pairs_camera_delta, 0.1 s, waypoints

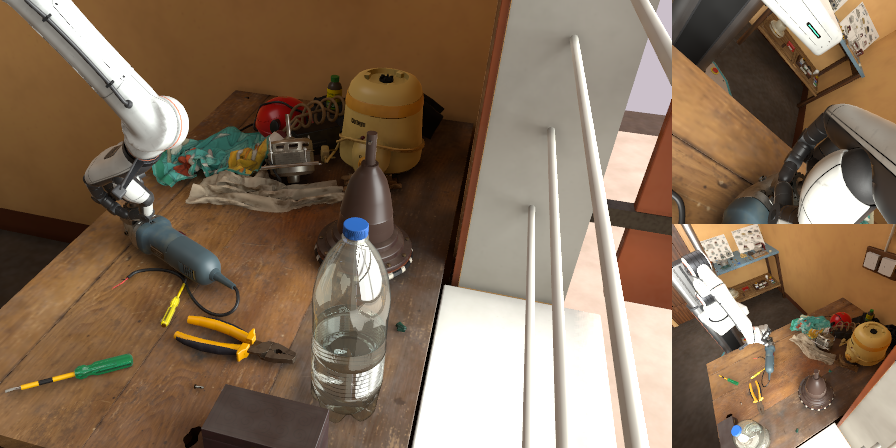R -400 -13 1216, 8 65 76, -92 -25 31, 0, tips 24 55 155, 26 77 157, 9 62 92, -14 58 82, -30 58 74. Base. Camera 1511, 3 -83 -56

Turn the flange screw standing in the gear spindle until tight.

position x=+0 y=+0 z=+0 rotation rx=+0.1 ry=+0.0 rz=-0.1 thumb thumb_x=+0 thumb_y=+1 thumb_z=+0 index index_x=+0 index_y=-2 index_z=-1 middle middle_x=+0 middle_y=+0 middle_z=+2 ring ring_x=+1 ring_y=+0 ring_z=+2 little little_x=+0 little_y=-1 little_z=+1 | base forward=+0 left=+0 turn_left=+0.0
